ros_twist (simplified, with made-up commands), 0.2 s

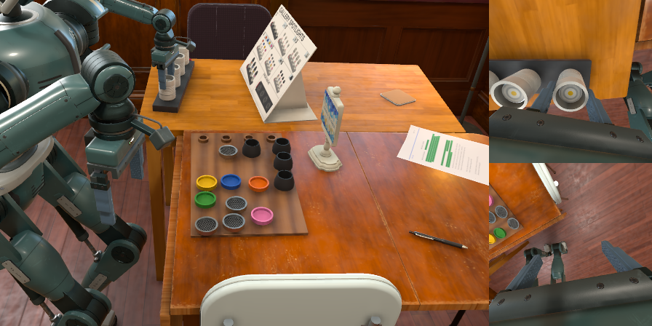R 400 -330 319, 1 0 -100, 0 -100 0, 110. L 176 518 87, 0 0 -100, -10 -100 0, 54. Base. Camera 693 -911 838, -13 80 -58, 98 20 5

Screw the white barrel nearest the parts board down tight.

right_twist: {linear: {x: 0.000, y: 0.000, z: 0.000}, angular: {x: 0.00, y: 0.00, z: 0.00}}
right_gripper: {position: 0.110}
left_twist: {linear: {x: 0.002, y: 0.001, z: -0.003}, angular: {x: 0.01, y: 0.02, z: -2.09}}
left_gripper: {position: 0.052}
cmd_vel: {linear: {x: 0.000, y: 0.000}, angular: {z: 0.00}}
